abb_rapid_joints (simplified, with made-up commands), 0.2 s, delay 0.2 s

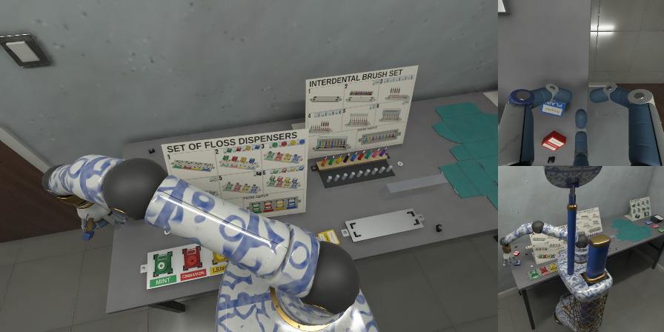R joints -60 65 -3 61 3 54 -3, 371 519 48, 0 0 -100, 49 87 0, 30, tips 0 -23 132, 20 11 132, -19 11 132. Torso joints 568. Base. Head -10 57. Camera 9 140 799, 54 -10 -83, -17 -98 0
MoveAbsJ [-60.4,64.9,-2.5,60.7,2.5,54.4,-3.1], v10, fine, tool0;
g_MoveTo 29.7;
Set_thumb [0.0,-23.1,132.2];
Set_index [20.0,11.3,132.5];
Set_middle [-19.4,11.4,132.1];
Set_torso [567.8];
Set_base [0.0,0.0,0.0];
Set_head [-10.0,56.6];

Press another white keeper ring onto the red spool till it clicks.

MoveAbsJ [-60.4,64.9,-2.5,60.6,2.5,54.5,-3.1], v300, fine, tool0;
g_MoveTo 29.6;
Set_index [20.1,11.3,132.4];
Set_middle [-20.0,11.8,132.0];
Set_base [-31.2,-85.7,-0.1];
